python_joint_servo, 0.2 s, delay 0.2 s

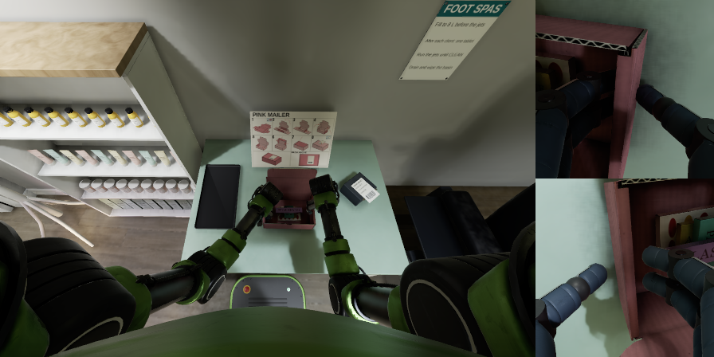R joints -4 -2 93 -28 -93 -85, 446 -215 84, 1 21 -98, 2 98 21, 28, tips 0 -23 145, 12 22 146, -12 22 147. L joints -33 7 76 -24 -98 -58, 433 14 47, 0 -21 -98, 2 98 -21, 9, tips 0 17 146, 12 -9 147, -12 -8 147. Torso joints 787. Base. Head 0 60. Camera 100 -1 976, 50 0 -87, 0 -100 0
right.servo_j([-0.078, -0.040, 1.620, -0.485, -1.621, -1.487])
right.gripper.move(0.028)
right.move_thumb(0.000, -0.023, 0.145)
right.move_index(0.012, 0.022, 0.146)
right.move_middle(-0.012, 0.022, 0.147)
left.servo_j([-0.580, 0.123, 1.320, -0.415, -1.705, -1.006])
left.gripper.move(0.009)
left.move_thumb(0.000, 0.017, 0.146)
left.move_index(0.012, -0.009, 0.147)
left.move_middle(-0.012, -0.008, 0.147)
torso.move(0.787)
base.move(0.000, 0.000, 0.000)
head.move(0.001, 1.047)

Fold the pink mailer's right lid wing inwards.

right.servo_j([0.167, 0.035, 1.629, -0.266, -1.580, -1.785])
left.servo_j([-0.579, 0.140, 1.248, -0.413, -1.656, -0.985])
left.gripper.move(0.000)
left.move_thumb(0.000, -0.015, 0.127)
left.move_index(0.012, 0.017, 0.132)
left.move_middle(-0.012, 0.017, 0.132)
